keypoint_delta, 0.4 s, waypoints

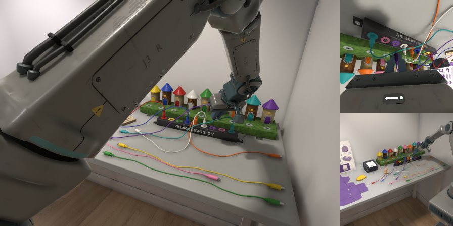R 186 285 677, -14 77 63, -98 0 -21, 10. Base. Camera 1228, 1 38 92, 100 -3 0

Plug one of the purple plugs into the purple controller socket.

R499518500489500499509500504 B500500500
